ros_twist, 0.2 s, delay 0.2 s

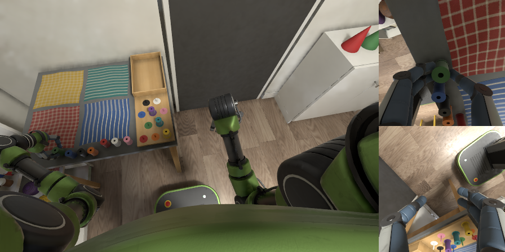R 418 -201 134, 0 0 -100, -87 50 0, 60, tips 0 -39 145, 12 38 146, -12 38 146. L 452 558 42, 0 0 -100, 93 -38 0, 23, tips 0 20 145, 12 -20 147, -12 -19 146. Base. Camera 94 -10 808, 43 -8 -90, -18 -98 0

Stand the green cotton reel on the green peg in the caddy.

right_twist: {linear: {x: 0.000, y: 0.000, z: 0.000}, angular: {x: 0.00, y: 0.00, z: 0.00}}
right_gripper: {position: 0.061}
right_thumb: {thumb_x: 0.000, thumb_y: 0.000, thumb_z: 0.000}
right_index: {index_x: 0.000, index_y: 0.000, index_z: 0.000}
right_middle: {middle_x: 0.000, middle_y: 0.000, middle_z: 0.000}
left_twist: {linear: {x: 0.019, y: -0.099, z: 0.137}, angular: {x: -0.04, y: 0.01, z: -0.04}}
left_gripper: {position: 0.008}
left_thumb: {thumb_x: 0.000, thumb_y: 0.000, thumb_z: 0.000}
left_index: {index_x: 0.000, index_y: 0.000, index_z: 0.000}
left_middle: {middle_x: 0.000, middle_y: 0.000, middle_z: 0.000}
cmd_vel: {linear: {x: 0.000, y: 0.000}, angular: {z: 0.00}}
